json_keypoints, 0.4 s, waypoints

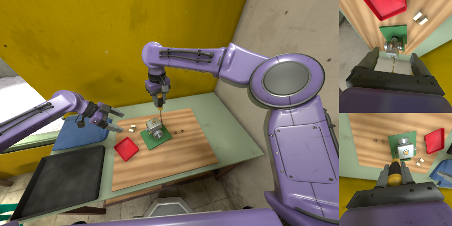R 533 15 275, 0 -1 -100, -49 87 -1, 30. L 487 212 198, 9 -64 -76, 99 15 0, 85. Base. Camera 129 -5 639, 67 -4 -74, -7 -100 0
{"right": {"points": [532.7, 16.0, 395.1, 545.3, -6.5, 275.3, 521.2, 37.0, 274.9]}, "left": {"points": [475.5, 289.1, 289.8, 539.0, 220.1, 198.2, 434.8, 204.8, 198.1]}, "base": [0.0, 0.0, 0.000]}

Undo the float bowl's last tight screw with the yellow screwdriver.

{"right": {"points": [531.6, 16.3, 394.0, 541.9, 16.1, 274.0, 521.9, 15.7, 273.9]}, "left": {"points": [475.9, 289.2, 289.8, 539.4, 220.1, 198.2, 435.1, 204.9, 198.1]}}
